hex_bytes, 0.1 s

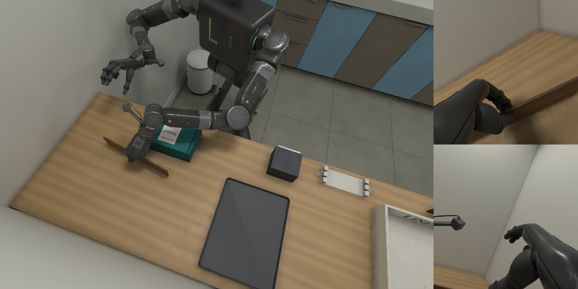R -353 692 629, -35 46 -82, -36 -87 -34, 88, tips 15 -5 124, 24 98 125, 7 98 125, -10 40 66, -21 39 60. L -283 851 415, -22 97 12, 44 -1 90, 0, tips 15 -39 124, 24 -54 125, 6 -55 125, -10 -42 56, -22 -41 51. Base. Camera 1772, 6 87 48, 100 -7 0

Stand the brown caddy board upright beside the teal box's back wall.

80080080080080080013C8008008008008008008008008008008008008008008007FC800812800800800FE6800800800800800800800800800800800800800800800800800800
